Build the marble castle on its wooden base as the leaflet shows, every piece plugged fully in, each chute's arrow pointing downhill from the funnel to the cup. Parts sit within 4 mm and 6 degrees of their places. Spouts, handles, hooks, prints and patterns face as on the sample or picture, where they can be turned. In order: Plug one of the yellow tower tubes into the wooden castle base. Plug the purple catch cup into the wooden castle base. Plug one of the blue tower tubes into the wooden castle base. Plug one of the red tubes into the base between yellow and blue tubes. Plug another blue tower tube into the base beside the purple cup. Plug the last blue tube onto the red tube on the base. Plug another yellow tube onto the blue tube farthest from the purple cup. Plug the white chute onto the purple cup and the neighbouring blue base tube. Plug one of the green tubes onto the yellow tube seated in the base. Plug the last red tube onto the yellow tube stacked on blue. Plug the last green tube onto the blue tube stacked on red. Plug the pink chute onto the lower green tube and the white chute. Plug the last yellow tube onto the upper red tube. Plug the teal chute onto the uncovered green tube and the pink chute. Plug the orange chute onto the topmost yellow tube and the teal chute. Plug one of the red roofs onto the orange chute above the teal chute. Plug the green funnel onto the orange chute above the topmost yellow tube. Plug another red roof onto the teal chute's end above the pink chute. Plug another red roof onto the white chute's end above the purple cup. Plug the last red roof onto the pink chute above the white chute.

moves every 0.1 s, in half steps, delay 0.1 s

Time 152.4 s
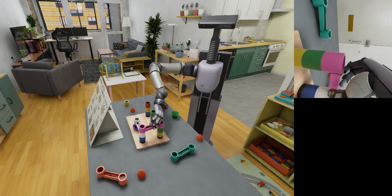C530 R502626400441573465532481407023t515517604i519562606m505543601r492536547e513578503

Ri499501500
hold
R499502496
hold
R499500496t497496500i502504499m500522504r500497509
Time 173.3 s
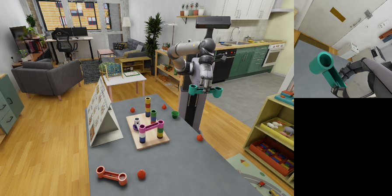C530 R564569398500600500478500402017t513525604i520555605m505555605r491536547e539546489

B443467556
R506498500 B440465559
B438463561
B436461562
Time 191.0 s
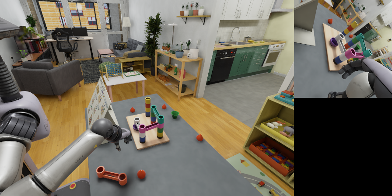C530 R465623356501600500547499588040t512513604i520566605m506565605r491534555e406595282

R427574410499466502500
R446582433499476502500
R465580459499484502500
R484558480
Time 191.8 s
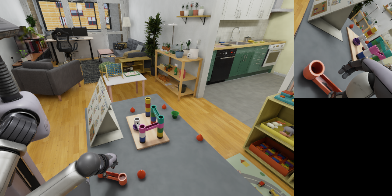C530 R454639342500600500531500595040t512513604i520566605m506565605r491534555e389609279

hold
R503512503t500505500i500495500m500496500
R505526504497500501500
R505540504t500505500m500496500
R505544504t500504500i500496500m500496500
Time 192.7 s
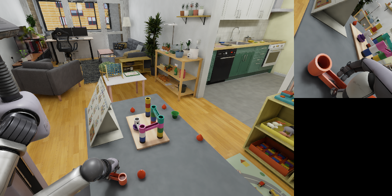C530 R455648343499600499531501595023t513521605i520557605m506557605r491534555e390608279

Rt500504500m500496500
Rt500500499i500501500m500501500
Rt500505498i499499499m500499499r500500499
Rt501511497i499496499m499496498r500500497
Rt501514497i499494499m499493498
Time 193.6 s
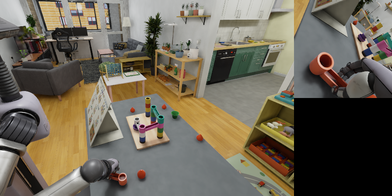C530 R455648343499600499531501595018t513525604i520555605m505555605r491534552e390608279

Rr500500498
hold
Rr500501498
hold
R503486503500502500500
R509462505500508500500r500501498
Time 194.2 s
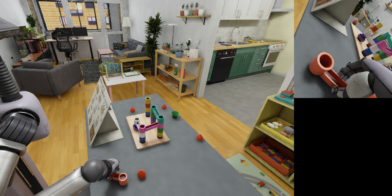C530 R455648343499600499531501595017t513525604i520555605m505555605r491535549e390608279

R518434510503518499500
R531416515503530499500
R540410520505540497500
R545410522505546497500
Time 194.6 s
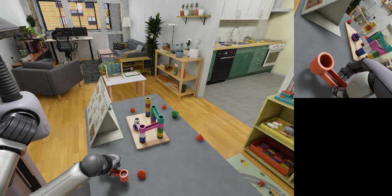C530 R459639344500600500541500591017t513525604i520555605m505555605r491536547e393606279

R547414522505548497500
R547416522503548497500
R547420522503548497500
R547420522504548495500
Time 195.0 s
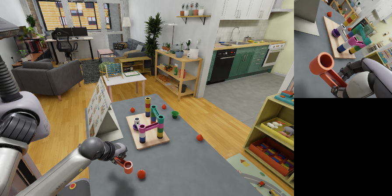C530 R465626347501600503561497579017t513525604i520555605m505555605r491536547e398602280

R547420522504548495500
R547422522504548495500t500512497r500501500
R547420522504548495500
R547422524502548494500
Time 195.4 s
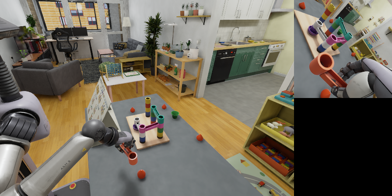C530 R474612351505600504582494557018t512524604i520555605m505555605r491536547e408592282

R547422524502548494500
R547422524502548494500
R547420522502548494500
R547420522502548494500
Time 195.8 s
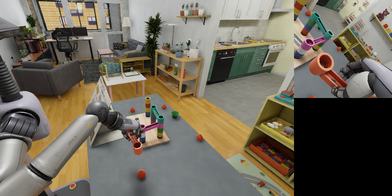C530 R482599355508600503594491533018t512524604i520555605m505555605r491537547e417581288

R545420524501548496500
R545420524500548494500
R545422524500548494500
R547422524500548494500
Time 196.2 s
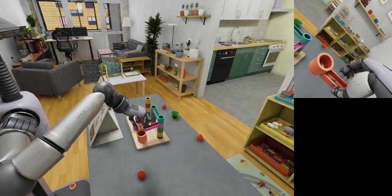C530 R489588358511599502599489510018t512524604i520555605m505555605r491537547e422571294

R547422524499546496500
R547420524497546495500
R543426523497544495500
R536436518497538495500
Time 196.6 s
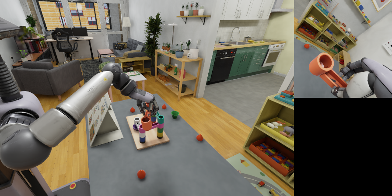C530 R498574362513599498597486480018t512524604i520555605m505555605r491537547e429556310

R525454515499528496500
hold
hold
R499496502
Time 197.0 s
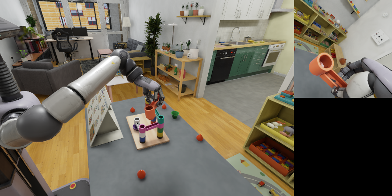C530 R502567364515599495593485466018t512524604i520555605m505555605r491537547e430552317

hold
hold
hold
B500503498
B500509495
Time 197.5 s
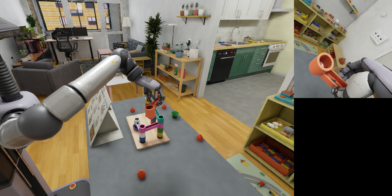C530 R503567364515599495593484466018t512524604i520555605m505555605r491537547e430552317

B499516492
B499523488
B499530485
B499537481
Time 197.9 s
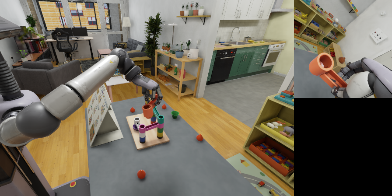C530 R500567366515599495592484464018t512524604i520555605m505555605r491537547e426552320

B498542478
B498547475
B498552472
B498558470
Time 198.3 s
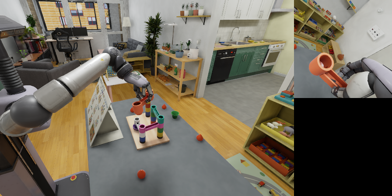C530 R491567371515599494589484458018t512524604i520555605m505555605r491537547e415552330

B499562468
B499566466
B499569463
B498572462
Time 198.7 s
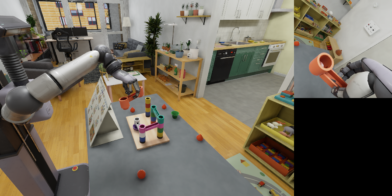C530 R478567379514599493585484450018t512524604i520555605m505555605r491537547e399552346

B498574461
B499576460
B499577459
B499577459
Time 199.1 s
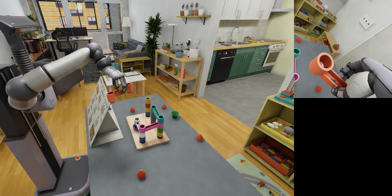C530 R464567391513599491579484441018t512524604i520555605m505555605r491537547e381552366

B498577460
B499576460
B499575461
Ri500495499m500493497 B499573462
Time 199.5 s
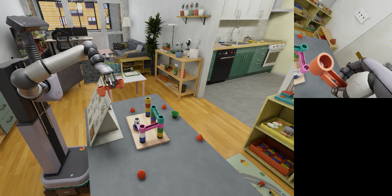C530 R451567405512599490572484432018t512524604i520555605m505555605r491537547e366552390

B498570464
B498566465
B498562467
B498558469
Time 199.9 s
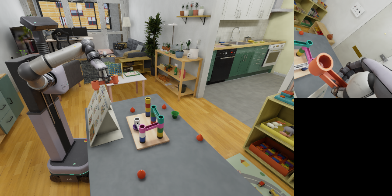C530 R439567421511599488563484424018t512524604i520554605m505554605r491537547e352552419

B499554472
B499549474
B499543477
B498537480
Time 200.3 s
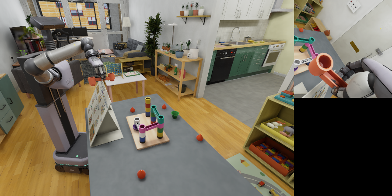C530 R433567431510599487558484420017t512524604i520554605m505554605r491537547e347552432

B499531484
B499524488
B499517491
B499511494
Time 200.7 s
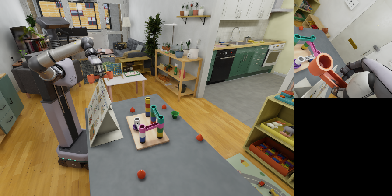C530 R430567438509599487554484417017t512524604i520554605m505554605r491537547e343552444

hold
B502503499
B506505499
B510509497
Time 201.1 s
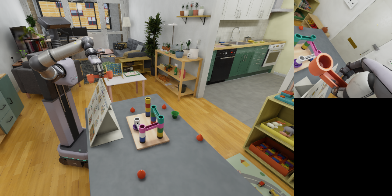C530 R429567439509599487553484416017t512524604i520554605m505554605r491537547e343552446

B514513496
B518517495
B522521494
B526524492
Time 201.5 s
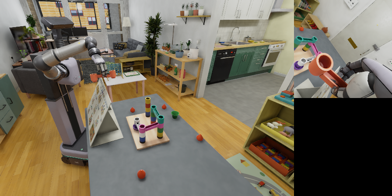C530 R434567442509599487552484416017t512524604i520554605m505554605r491537547e348552450

B529527491
B533531491
B536534490
B539536489
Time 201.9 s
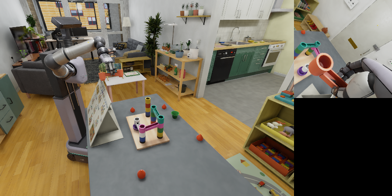C530 R445567447509599487550484415017t512524604i520554605m505554605r491537547e359552458

B542539488
B545542487
B547544486
B549545486
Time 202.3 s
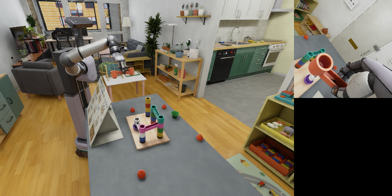C530 R461567455508599486547484413017t512524604i520554605m505554605r491537547e376552468

B551547485
B553549484
B555551484
B556552484
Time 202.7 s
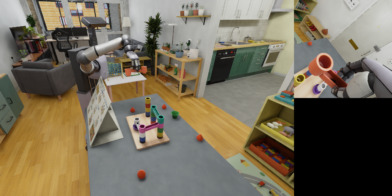C530 R481567464507599486543484411017t512524604i520554605m505554605r491537547e397552481

B557553484
B558553484
B558553483
B558553483
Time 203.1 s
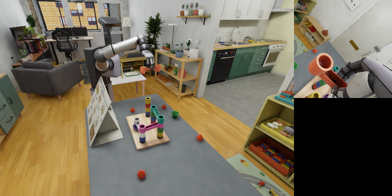C530 R505567473507599486539484409017t512524604i520554605m505554605r491537547e421552494

B557553483
B557553484
B556552484
B555551484
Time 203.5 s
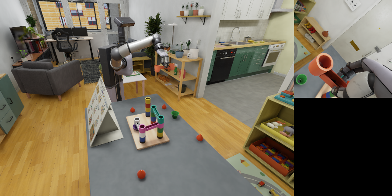C530 R528567481506599485534484407017t512524604i520554605m505554605r491537547e445552506

B554549484
B552548485
B550546486
Rt502513496i499494498 B548544487
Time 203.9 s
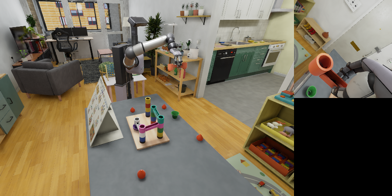C530 R551567487505599485530484406017t512524604i520554605m505554605r491537547e469552515

B546542487
B543540487
B539537488
B536534490
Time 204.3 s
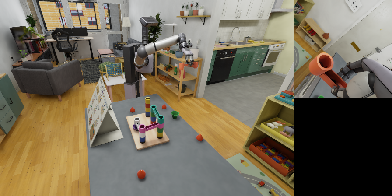C530 R573567492505599485526484405017t512524604i520554605m505554605r491537547e495552525

B533531491
B530528491
B526525492
B523521493
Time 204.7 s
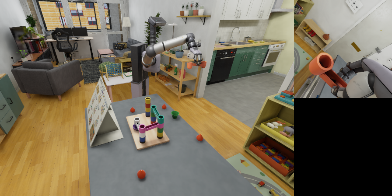C530 R586567495504599485524484404017t512524604i520554605m505554605r491537547e506552528

B519517495
B515514496
B510510497
B507507498
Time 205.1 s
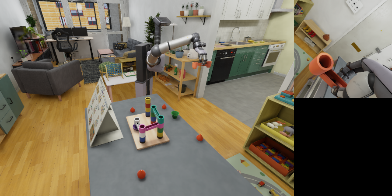C530 R594567496504599485522484404017t512524604i520554605m505554605r491537547e515552531

B503503499
B505502495
B510503487
B520506478
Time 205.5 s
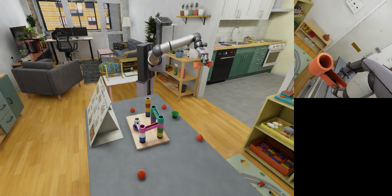C530 R596567496504599485522484404017t512524604i520554605m505554605r491537547e517552532

B528509469
B536511460
B543513451
B550514444
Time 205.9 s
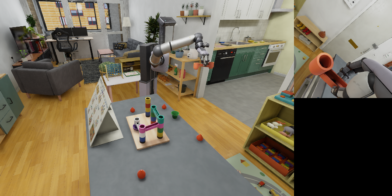C530 R595567488503599484514484402017t512524604i520554605m505554605r491537547e519552530

B556516437
B561517432
B565518427
B568518423
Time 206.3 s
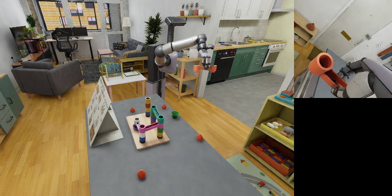C530 R589567467500599484494484401017t512524604i520554605m505554605r491537547e524552522

B570519420
B572519419
B572519420
B571519421
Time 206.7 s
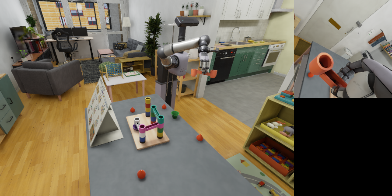C530 R578567446496599485471484406017t512524604i520554605m505554605r491537547e527552514

B569518422
B567518425
Rt500512497 B563517429
B558516435
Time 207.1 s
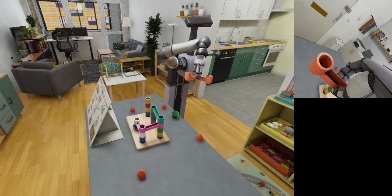C530 R565567430493599486454484413017t512524604i520554605m505554605r491537547e528552508

B552514441
B546513448
B538512456
B531510465
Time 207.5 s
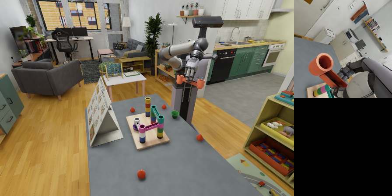C530 R550567418491599487439484422018t512524604i520554605m505554604r491537547e528552502

B523507474
B515505483
B506502492
hold
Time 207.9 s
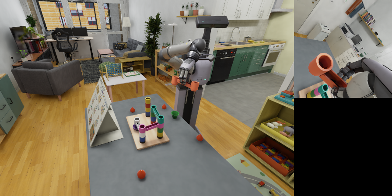C530 R543567413490599488433484427018t512524604i520554605m505554604r491537547e527552499

hold
hold
hold
R483514513503506499500t502513496i499495499m500494498
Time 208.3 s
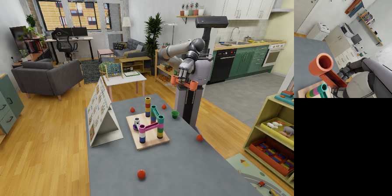C530 R542567414490599488433484428018t512524604i520554605m505554604r491537547e527552499

R459530533503514497500
R430550552504524495500
R413564564504530493500
R405572569507532492500
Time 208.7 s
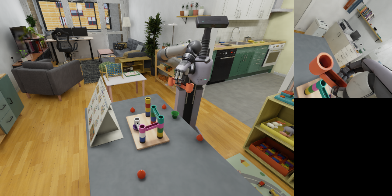C530 R535572419490599490427487433017t513525604i520555605m505555605r491537547e521556504

R402574572508534490500
R402576572508534490500
R401576574508534490500
R402578572505534491500
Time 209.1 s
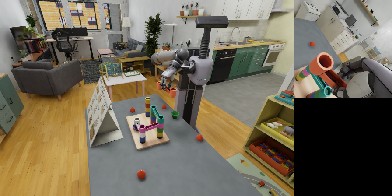C530 R521583428494600495416492446017t513525604i520555605m505555605r491537547e513563510

R405578569505532491500
R419576559504528493500
R439566545504522495500
R465544528
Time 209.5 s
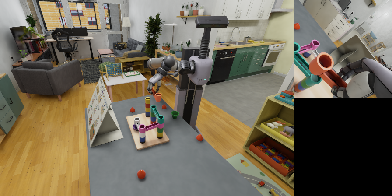C530 R505596439499600499407499462017t513525604i520555605m505555605r491537547e507575519

R485522514501506498500
hold
Rt500512496
hold
